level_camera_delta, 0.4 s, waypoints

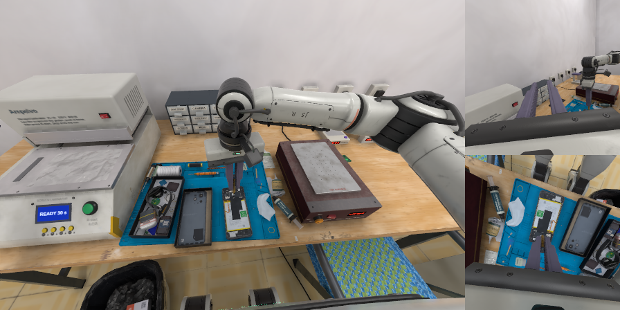R 4 387 258, 0 100 0, -97 0 -23, 9. L -370 125 195, 62 -1 79, 79 0 -62, 24. Base. Head -5 46. Camera 480, 0 72 70, 100 0 0

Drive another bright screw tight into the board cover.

R502502500500605500491 L500500500 B500500500
